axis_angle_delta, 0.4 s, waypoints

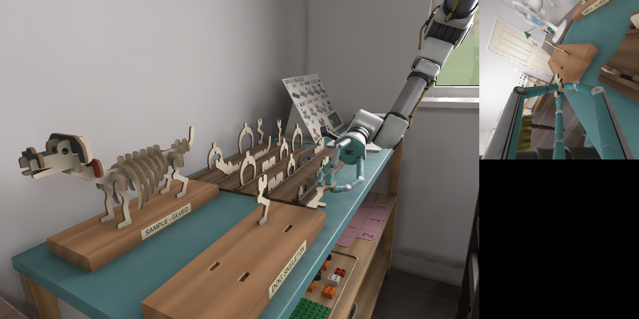R 314 -213 71, 51 82 -28, -15 -23 -96, 7, tips 0 -7 199, 10 6 200, -9 6 200. Base. Camera 471 459 342, 6 -95 -29, -100 -4 -5

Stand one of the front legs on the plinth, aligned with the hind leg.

position: -1.2 -1.8 1.1; rotation: 0.78 -0.62 0.10 0.2; gripper: 1.2; thumb: 0.0 2.0 -0.8; index: -0.1 -1.4 -0.3; middle: 0.2 -1.5 -0.3
base: 0.0 0.0 0.0
